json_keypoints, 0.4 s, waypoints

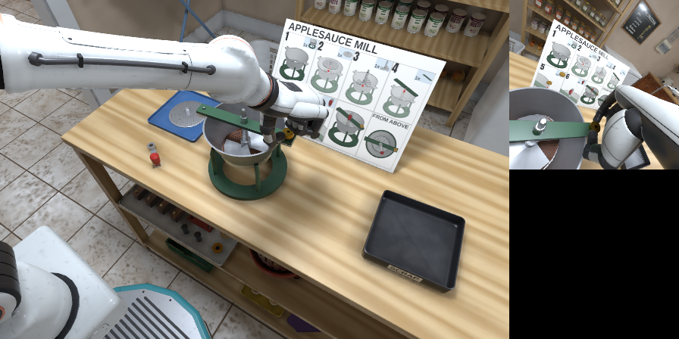R 654 -196 180, 3 -2 -100, 94 -33 3, 8, tips 25 46 154, 25 86 156, 9 64 89, -14 61 79, -31 60 72. Base. Camera 212 -464 729, 46 40 -79, 62 -79 -3
{"arm": {"points": [650.6, -193.7, 299.8, 641.0, -191.1, 179.4, 667.1, -200.2, 180.3], "thumb": [24.7, 45.7, 153.8], "index": [25.2, 85.8, 156.1], "middle": [9.4, 63.5, 89.2], "ring": [-14.2, 61.2, 79.4], "little": [-31.4, 59.8, 72.4]}, "base": [0.0, 0.0, 0.000]}

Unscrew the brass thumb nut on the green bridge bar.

{"arm": {"points": [650.7, -195.6, 300.0, 645.0, -194.8, 179.7, 665.0, -195.3, 180.4], "thumb": [25.5, 58.2, 149.1], "index": [27.1, 73.7, 150.3], "middle": [9.4, 63.0, 89.5], "ring": [-14.5, 60.8, 79.3], "little": [-30.7, 59.3, 72.6]}, "base": [-0.1, 0.1, 0.000]}
